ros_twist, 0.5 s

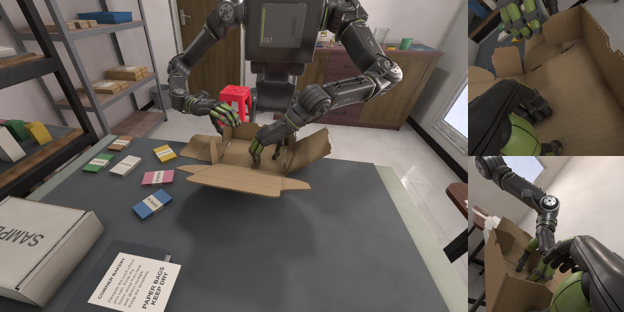R 441 -128 80, 28 67 -69, 24 65 72, 69, tips 14 4 124, 21 88 126, 4 89 125, -13 89 122, -28 91 108. L 505 5 27, 1 0 -100, -16 99 0, 35, tips 15 -21 125, 21 -72 125, 4 -72 125, -13 -73 122, -28 -75 109. Base. Camera 1048 18 437, -78 -17 -61, -21 98 -1

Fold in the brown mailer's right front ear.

right_twist: {linear: {x: -0.054, y: 0.111, z: -0.016}, angular: {x: -0.20, y: 0.04, z: 0.49}}
right_gripper: {position: 0.067}
right_thumb: {thumb_x: 0.002, thumb_y: 0.003, thumb_z: 0.002}
right_index: {index_x: 0.000, index_y: 0.000, index_z: 0.000}
right_middle: {middle_x: 0.000, middle_y: 0.000, middle_z: 0.000}
right_ring: {ring_x: 0.000, ring_y: 0.000, ring_z: 0.000}
right_little: {little_x: 0.000, little_y: 0.000, little_z: 0.000}
left_twist: {linear: {x: 0.000, y: 0.001, z: 0.000}, angular: {x: 0.00, y: 0.00, z: 0.00}}
left_gripper: {position: 0.033}
left_thumb: {thumb_x: 0.003, thumb_y: 0.003, thumb_z: -0.001}
left_index: {index_x: -0.002, index_y: -0.002, index_z: 0.000}
left_middle: {middle_x: 0.000, middle_y: 0.000, middle_z: 0.000}
left_ring: {ring_x: 0.000, ring_y: 0.000, ring_z: 0.000}
left_little: {little_x: 0.000, little_y: 0.000, little_z: 0.000}
cmd_vel: {linear: {x: 0.000, y: 0.000}, angular: {z: 0.000}}
